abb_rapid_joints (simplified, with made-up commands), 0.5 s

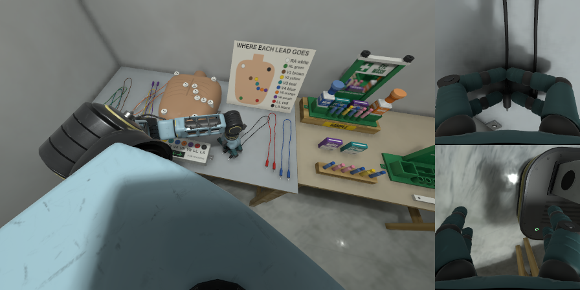R joints -43 7 0 59 -164 19 76, -52 -291 510, -5 0 -100, -5 100 0, 112, tips 19 -66 131, 19 66 131, -19 66 131, -19 -66 131. L joints 14 39 -42 102 38 -85 123, 393 208 772, 2 -1 -100, -13 -99 0, 0, tips 19 5 109, 19 -8 109, -19 -14 108, -19 13 108. Torso joints 758. Base. Head 40 62. Camera 98 41 1439, 36 30 -88, 64 -77 0
T_ROB_R: MoveAbsJ [-43.5,6.9,-0.1,59.0,-163.8,18.7,76.1], v10, fine, tool0;
T_ROB_R: g_MoveTo 111.7;
T_ROB_R: Set_thumb [18.6,-66.0,131.1];
T_ROB_R: Set_index [18.6,65.9,131.1];
T_ROB_R: Set_middle [-18.6,65.8,131.2];
T_ROB_R: Set_ring [-18.6,-65.9,131.1];
T_ROB_L: MoveAbsJ [14.5,38.5,-42.3,101.9,37.6,-85.4,122.8], v10, fine, tool0;
T_ROB_L: g_MoveTo 0.0;
T_ROB_L: Set_thumb [18.6,5.4,109.3];
T_ROB_L: Set_index [18.6,-8.3,109.2];
T_ROB_L: Set_middle [-18.6,-14.4,108.1];
T_ROB_L: Set_ring [-18.6,13.1,108.2];
Set_torso [757.9];
Set_base [0.0,0.0,0.0];
Set_head [40.1,62.0];

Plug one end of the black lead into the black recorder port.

T_ROB_R: MoveAbsJ [-43.6,6.9,0.0,59.3,-164.0,18.9,76.2], v10, fine, tool0;
T_ROB_R: Set_thumb [18.6,-65.8,131.2];
T_ROB_R: Set_index [18.6,65.7,131.2];
T_ROB_R: Set_middle [-18.6,65.7,131.2];
T_ROB_R: Set_ring [-18.6,-65.7,131.2];
T_ROB_L: MoveAbsJ [14.4,38.4,-42.5,101.2,37.4,-85.0,122.7], v10, fine, tool0;
T_ROB_L: g_MoveTo 0.6;
T_ROB_L: Set_thumb [18.6,-4.4,101.0];
T_ROB_L: Set_index [18.6,6.4,96.9];
T_ROB_L: Set_middle [-18.6,0.3,97.8];
T_ROB_L: Set_ring [-18.6,-1.8,97.9];
Set_base [-0.1,0.0,0.0];
